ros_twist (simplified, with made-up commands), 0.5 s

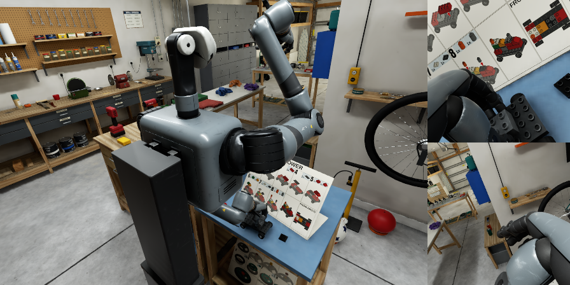R 538 13 1609, 33 75 -57, 91 -41 -1, 96, tips 17 -13 122, 29 106 123, 6 107 125, -18 107 121. L 330 -82 873, 2 -1 -100, -100 -2 -2, 29, tips 17 -25 123, 26 -70 125, 6 -70 124, -14 -43 57. Base. Camera -337 -456 1687, 65 61 -46, 66 -75 -7

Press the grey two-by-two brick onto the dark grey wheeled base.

right_twist: {linear: {x: 0.000, y: 0.000, z: 0.000}, angular: {x: 0.00, y: 0.00, z: 0.00}}
right_gripper: {position: 0.096}
right_thumb: {thumb_x: 0.000, thumb_y: 0.000, thumb_z: 0.000}
right_index: {index_x: 0.000, index_y: 0.000, index_z: 0.000}
right_middle: {middle_x: 0.000, middle_y: 0.000, middle_z: 0.000}
right_ring: {ring_x: 0.000, ring_y: 0.000, ring_z: 0.000}
left_twist: {linear: {x: 0.000, y: 0.000, z: 0.001}, angular: {x: 0.00, y: 0.00, z: 0.00}}
left_gripper: {position: 0.049}
left_thumb: {thumb_x: 0.000, thumb_y: 0.024, thumb_z: 0.000}
left_index: {index_x: 0.002, index_y: -0.021, index_z: 0.001}
left_middle: {middle_x: 0.000, middle_y: -0.021, middle_z: 0.001}
left_ring: {ring_x: 0.000, ring_y: 0.002, ring_z: 0.010}
cmd_vel: {linear: {x: 0.000, y: 0.000}, angular: {z: 0.000}}
